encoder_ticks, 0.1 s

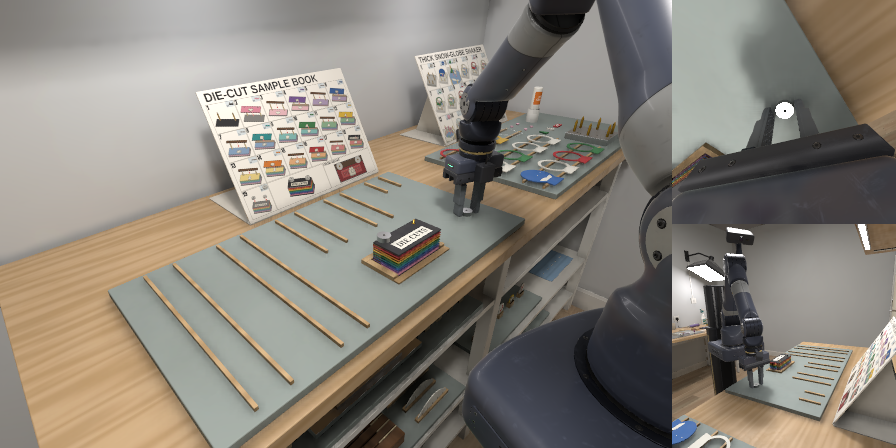R joints 16 51 82 0 47 -15, 533 -132 30, 0 0 -100, -2 -100 0, 32. Torso joints 499. Base. Camera -64 402 428, 81 -31 -50, -37 -93 -2
2226,2631,2980,2049,2581,1882,32,499,0,0,2048

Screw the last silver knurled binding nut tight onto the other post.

2226,2631,2980,2049,2581,1882,17,499,0,0,2048
